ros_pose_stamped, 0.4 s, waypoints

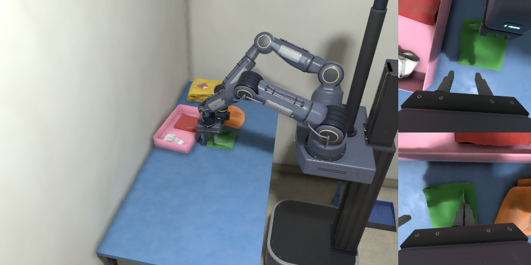R 559 -112 33, 0 10 -99, 3 -99 -10, 2. L 586 16 67, 2 -19 -98, -99 -10 0, 50. Base. Camera 223 1352 1159, 24 -76 -60, -96 -27 -3
right_pose: {position: {x: 0.5590, y: -0.1122, z: 0.0331}, orientation: {x: -0.999, y: -0.014, z: -0.001, w: 0.052}}
right_gripper: {position: 0.0017}
left_pose: {position: {x: 0.5858, y: 0.0164, z: 0.0667}, orientation: {x: 0.738, y: -0.668, z: 0.073, w: 0.065}}
left_gripper: {position: 0.0504}
base: {forward: 0.0000, left: 0.0000, turn_left: 0.000}

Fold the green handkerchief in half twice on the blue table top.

right_pose: {position: {x: 0.5598, y: -0.1147, z: 0.0227}, orientation: {x: -0.994, y: -0.014, z: 0.000, w: 0.110}}
right_gripper: {position: 0.0005}
left_pose: {position: {x: 0.5859, y: 0.0166, z: 0.0666}, orientation: {x: 0.738, y: -0.668, z: 0.073, w: 0.065}}
